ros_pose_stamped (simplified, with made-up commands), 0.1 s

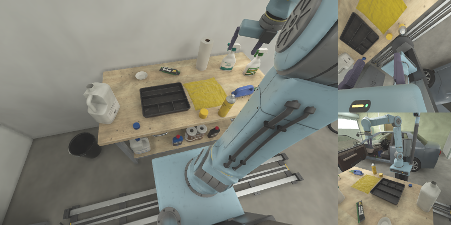R 379 -231 411, 14 -3 -99, -50 -87 -5, 72. Base. Camera 9 168 679, 54 -13 -83, -23 -97 0
pose: {position: {x: 0.3787, y: -0.2309, z: 0.4108}, orientation: {x: -0.963, y: 0.258, z: -0.074, w: 0.005}}
gripper: {position: 0.0720}
base: {forward: 0.0000, left: 0.0000, turn_left: 0.000}

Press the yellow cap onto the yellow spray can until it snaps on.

base: {forward: 0.0000, left: 0.0107, turn_left: 0.000}
